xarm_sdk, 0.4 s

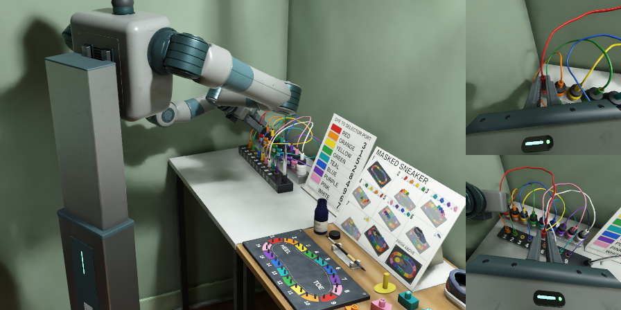R 672 -19 1009, 72 -18 -67, -24 -97 0, 12. L 873 117 944, 73 -10 -67, -13 -99 0, 12. Base. Camera -1036 -1377 1813, 69 61 -39, 66 -75 -1
right.set_servo_cartesian([671.8, -18.9, 1009.1, -179.8, -48.2, -14.3])
right.set_gripper_position(79)
left.set_servo_cartesian([872.9, 117.0, 943.8, 179.9, -47.6, -7.3])
left.set_gripper_position(83)
base.move(0.0, 0.0, 0.0)

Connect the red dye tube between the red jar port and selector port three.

right.set_servo_cartesian([671.4, -18.9, 1009.4, -179.8, -48.2, -14.3])
right.set_gripper_position(3)
left.set_servo_cartesian([872.1, 116.7, 927.9, 179.9, -47.6, -7.3])
left.set_gripper_position(1)
base.move(0.1, 0.0, 0.0)
